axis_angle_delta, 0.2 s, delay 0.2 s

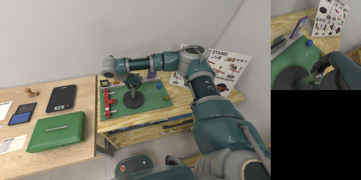R 499 -90 153, 1 0 -100, 10 -100 0, 17, tips 15 30 124, 24 63 125, 6 62 125, -10 43 56, -22 42 51. Base. Head -13 53. Camera 126 -20 632, 58 -13 -80, -22 -97 0

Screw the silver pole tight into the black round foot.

position: 0.0 0.0 0.0; gripper: 2.4; thumb: 0.0 -0.4 0.0; index: 0.0 0.2 0.0; middle: 0.0 0.4 0.0; ring: 0.0 0.0 0.0; little: 0.1 -0.1 0.1
base: 0.0 0.0 0.0
head: 0.1 0.0
